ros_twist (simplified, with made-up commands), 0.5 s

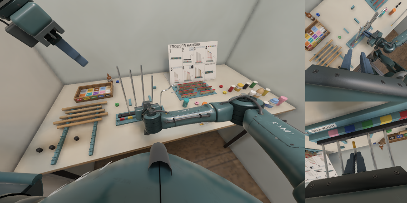R 478 65 880, 83 26 -50, -29 96 0, 7. L 385 224 1166, 33 -28 -90, -64 -77 0, 24. Base. Head 3 46. Camera 110 4 1288, 70 3 -72, 5 -100 0

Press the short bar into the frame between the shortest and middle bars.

right_twist: {linear: {x: 0.000, y: 0.000, z: -0.030}, angular: {x: 0.00, y: 0.00, z: 0.00}}
right_gripper: {position: 0.000}
left_twist: {linear: {x: 0.000, y: 0.000, z: 0.000}, angular: {x: 0.00, y: 0.00, z: 0.00}}
left_gripper: {position: 0.024}
cmd_vel: {linear: {x: 0.000, y: 0.000}, angular: {z: 0.000}}
head: {pan: 0.00, tilt: 0.00}
